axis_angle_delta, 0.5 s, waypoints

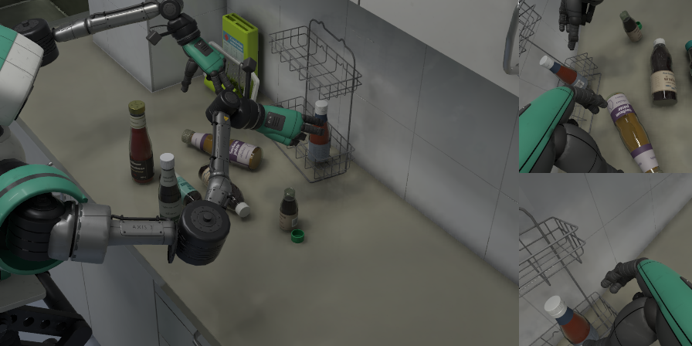R 725 -113 189, 74 35 -58, 43 -90 1, 70, tips 15 4 124, 23 89 126, 6 90 125, -10 40 66, -21 39 60. L 617 125 174, -3 6 -100, -43 90 7, 95, tips 15 8 124, 24 -102 125, 6 -102 125, -10 -40 66, -21 -39 59. Camera -303 -1362 1287, 47 64 -61, 81 -58 1

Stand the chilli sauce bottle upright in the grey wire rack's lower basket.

done
